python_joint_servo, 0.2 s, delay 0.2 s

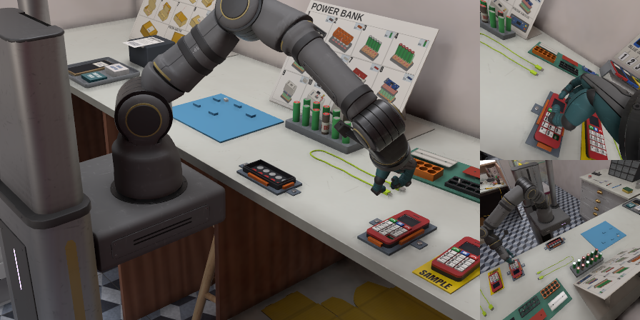R joints 32 41 -46 94 74 74 -92, 349 -350 84, 3 28 -96, 99 -11 0, 8, tips 15 25 90, 15 54 92, 6 37 63. Torso joints 506. Base. Camera -500 -971 640, 57 70 -44, 78 -63 0
arm.servo_j([0.552, 0.707, -0.806, 1.633, 1.283, 1.300, -1.609])
arm.gripper.move(0.008)
arm.move_thumb(0.015, 0.025, 0.090)
arm.move_index(0.015, 0.054, 0.092)
arm.move_middle(0.006, 0.037, 0.063)
torso.move(0.506)
base.move(0.000, 0.000, 0.000)

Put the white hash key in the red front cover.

arm.servo_j([0.160, 0.392, -0.859, 1.995, 1.234, 1.026, -1.452])
arm.move_thumb(0.015, 0.025, 0.091)
arm.move_index(0.014, 0.054, 0.092)
